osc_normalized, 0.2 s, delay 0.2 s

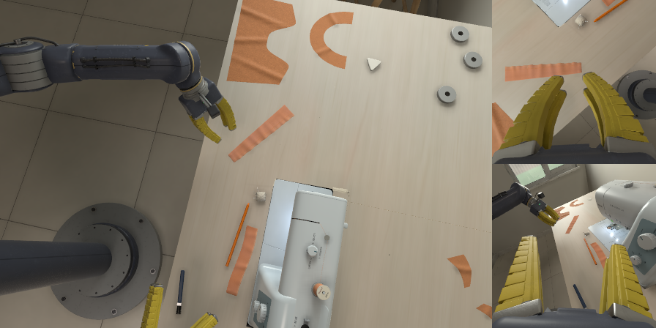R 409 -378 217, 87 43 -25, 32 -86 -39, 110. L 712 -81 92, 5 -58 -81, -100 -8 0, 32. Camera 579 -370 1014, 14 19 -97, 80 -60 0

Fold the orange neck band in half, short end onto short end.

[-0.001, 0.000, 0.000, 0.000, 0.000, 0.000, -1.00, 0.011, -0.054, -0.036, 0.005, 0.006, 0.000, 0.45]
